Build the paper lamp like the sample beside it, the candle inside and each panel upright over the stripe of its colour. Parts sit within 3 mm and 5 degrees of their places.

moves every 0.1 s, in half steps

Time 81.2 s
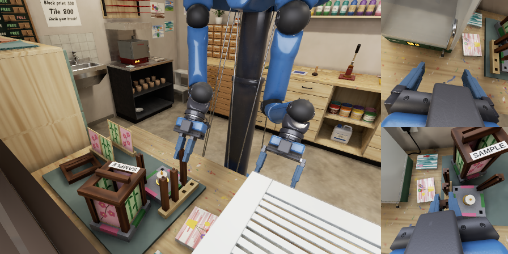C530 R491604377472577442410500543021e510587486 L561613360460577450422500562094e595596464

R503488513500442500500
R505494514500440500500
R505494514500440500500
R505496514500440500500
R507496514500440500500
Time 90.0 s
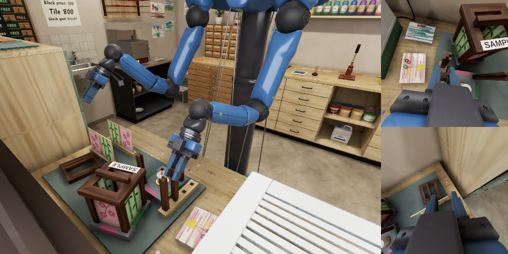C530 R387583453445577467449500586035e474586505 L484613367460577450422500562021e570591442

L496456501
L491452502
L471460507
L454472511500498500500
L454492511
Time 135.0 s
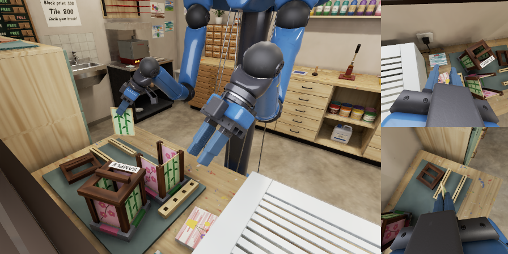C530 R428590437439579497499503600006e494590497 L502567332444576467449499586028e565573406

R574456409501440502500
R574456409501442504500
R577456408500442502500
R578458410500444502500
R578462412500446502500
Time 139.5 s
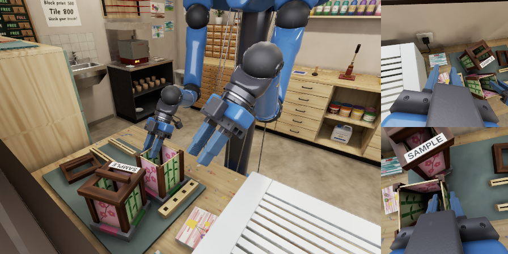C530 R461614396464581454422500562028e502591496 L502568332444576467449499586028e565573406

R503486505
R508466510
R511452515
R510446517
R491456518498504501500
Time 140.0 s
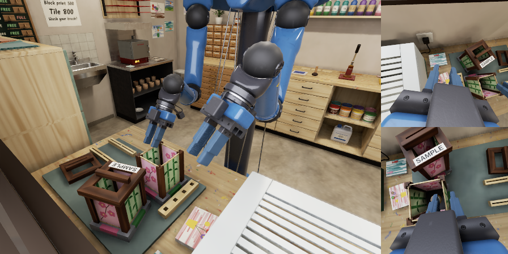C530 R463603399463581454422500563028e502591496 L502567332444576467449499586028e565573406

R462474519498506501500
R434496523498508501512
R412514523497510503500
R401532523497508503500
R401542523498506501500
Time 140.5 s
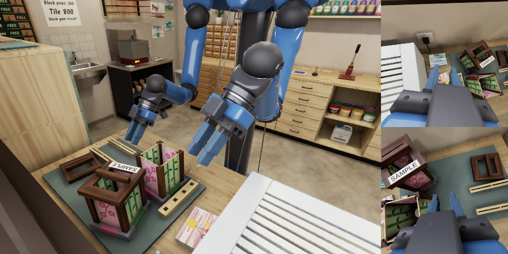C530 R442607405458579455427500568033e498591498 L502567332444576467449499586028e565573406

R401546523500506502500
R404546521499506504500
R404546521497506503500
R404546521498504501500
R401544523500504502500
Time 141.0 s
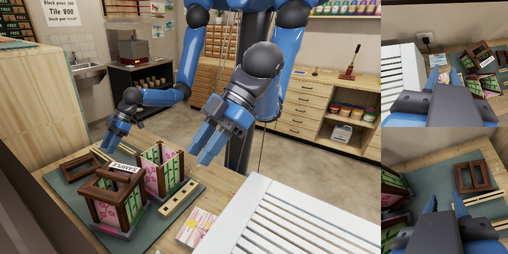C530 R414620411455578456430500572040e490590499 L502567332444576467449499586028e565573406

R400542522500504502500
R403540523
R408536522498502501500
R419530519
R439522513500502502500
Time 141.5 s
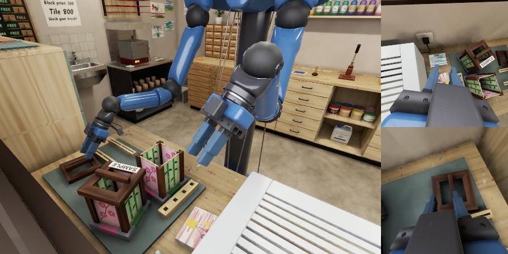C530 R389630417453577456432500573040e478585497 L502567332444576467449499586028e565573406

R458514510
R471508507
R484504504
hold
hold
R500498500
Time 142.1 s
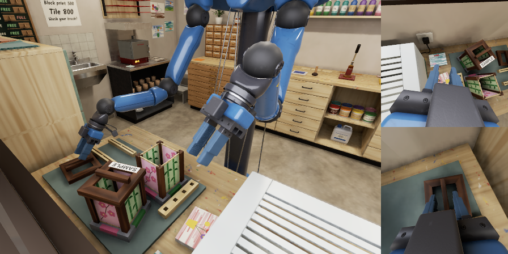C530 R384632419453577456432500574040e473582495 L502567332444576467449499586028e565573406

hold
hold
R494522492
R487546486
R485550486
R486542488500500500460
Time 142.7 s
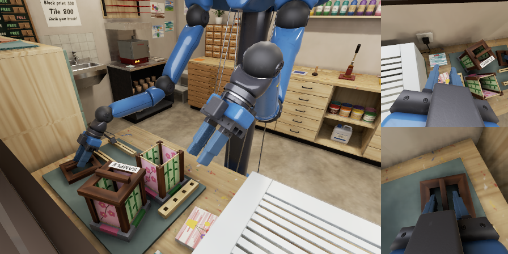C530 R381641416453577457432500574040e469579492 L502567332444576467449499586028e565573406

R493524494
R500506498
R502498500
hold
hold
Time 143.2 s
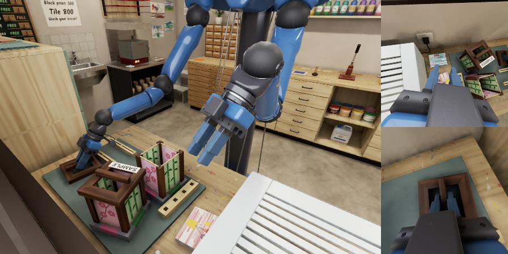C530 R381643415453577457432500574018e468578491 L502567332444576467449499586028e565573406

hold
hold
R500496500
R500476500
R502452500
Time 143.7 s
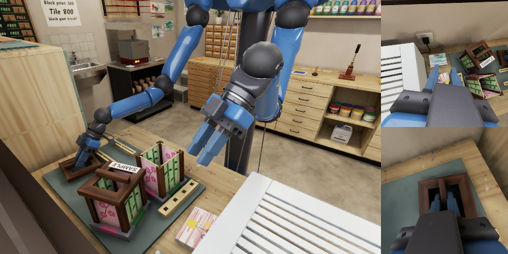C530 R380639415453577457432500574017e468578491 L502568332444576467449499586028e565573406

R513436499500490500500
R530426495500480500500
R556420489500468500500
R583420482500456500500
R597424477498448500500
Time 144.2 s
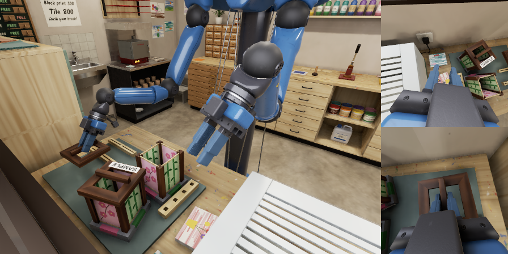C530 R395618412467577445414500552017e474583496 L502567332444576467449499586028e565573406

R604430473498446500500
R607436467500444500500
R608442463500442500500
R611444462500442498500
R613448460500440498500
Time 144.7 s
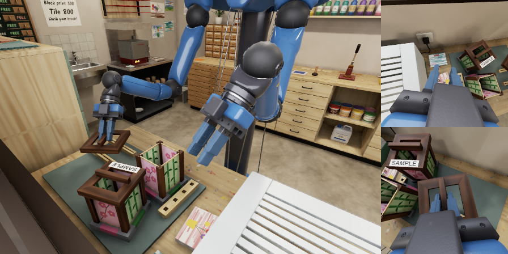C530 R425602403499577436400500500017e478585495 L502567332444576467449499586028e565573406

R616454459500438500500
R616460459498438500500
R617466459499438498500
R619476462500438498500
R620488466500440500500
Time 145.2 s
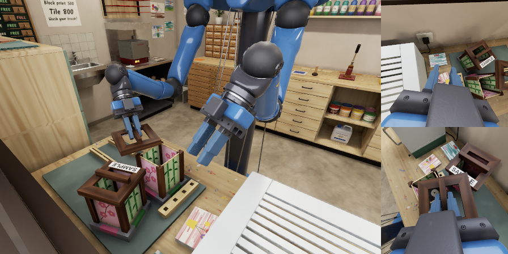C530 R457593393535577446417500445017e479580485 L502567332444576467449500586028e565573406

R613498471500444500500
R590512479500456498500
R563522487500468498500
R534524496500482500500
R510522501500494500500
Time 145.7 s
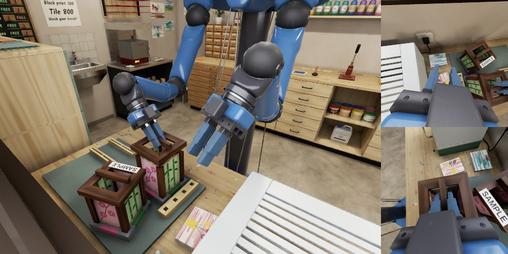C530 R475598388550577460438500422017e483577478 L502568332444576467449499586028e565573406

hold
R500502500
R500500500
hold
hold
R500504500
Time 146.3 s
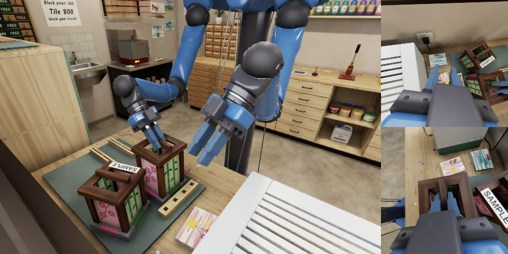C530 R475599388551577460438500422017e483578478 L502568332444576467449499586028e565573406

R498510500498498501500
R500512502
R500512502
R500514500
R500516500
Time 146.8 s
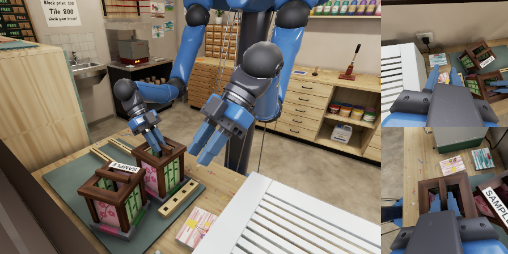C530 R475603388551576460439499421017e483578479 L502567332444576467449499586028e565573406

R500516500
R501514502
hold
R500500500
hold
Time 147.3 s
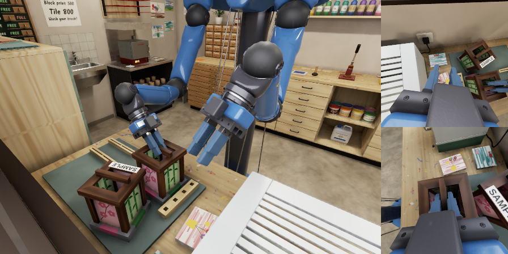C530 R475606388551576460439499421017e484579480 L502567332444576467449499586028e565573406

hold
R500500500500500500523
hold
hold
hold
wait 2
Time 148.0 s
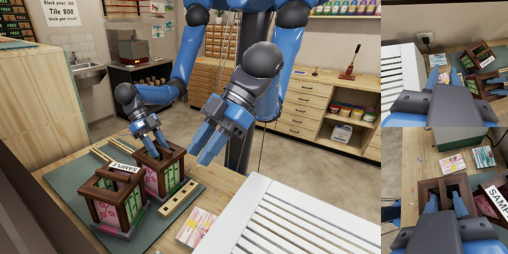C530 R475606388551576460439499421040e484579480 L502568332444576467449499586028e565573406

R500496502
R494476507
R485454511500500500540
R478434515500508500540
R473424518500518500540
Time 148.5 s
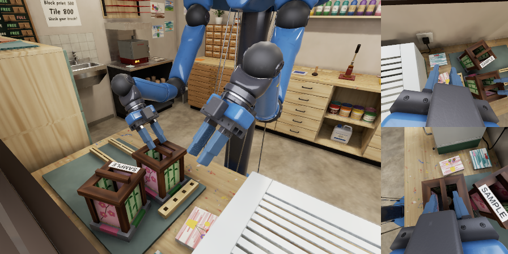C530 R472596390549577459437499423040e482578479 L502568332444576467449499586028e565573406

R466420522500532500540
R461422525500544500540
R466440520500542498540
R478460513500530498527
R484472506500520500500
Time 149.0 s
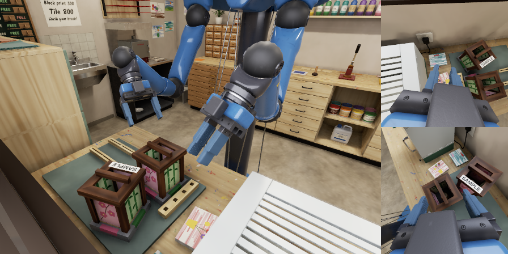C530 R463578396533576445414500448094e480579483 L502567332444576467449499586028e565573406

R489480503500512500500
R496488501500506500500
hold
hold
hold
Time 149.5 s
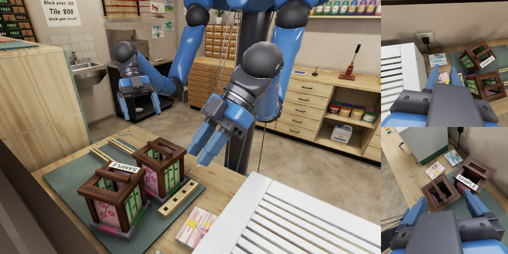C530 R462576396530576443411499454094e480579482 L502567332444576467449499586028e565573406

hold
hold
hold
hold
hold
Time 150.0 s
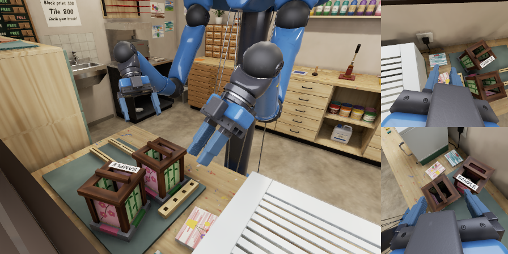C530 R462576396530576443412499453094e480579482 L502568332444576467449499586028e565573406

done
